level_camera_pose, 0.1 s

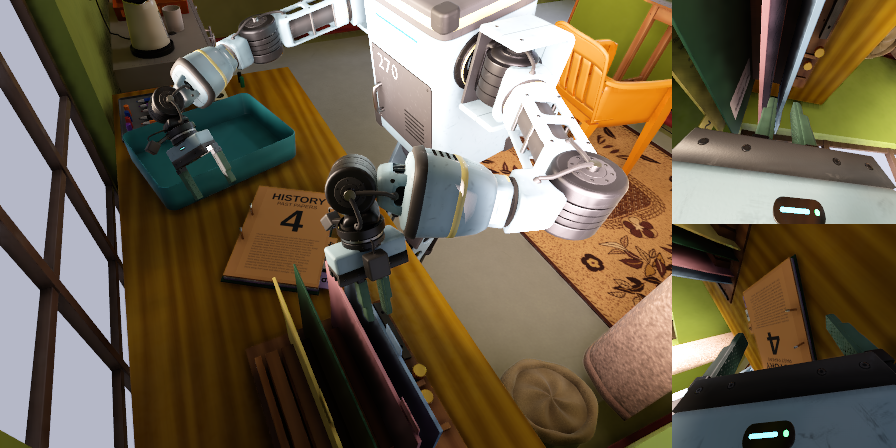R -277 660 736, 47 74 -48, -79 59 14, 110. L 78 558 344, 23 89 -39, 91 -6 40, 20. Base. Camera 813, 2 73 68, 100 -2 0
R431665434547574452421559514110 L520640336523589461591494540020 B500500500

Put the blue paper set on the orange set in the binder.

L520645336522589461592495540017
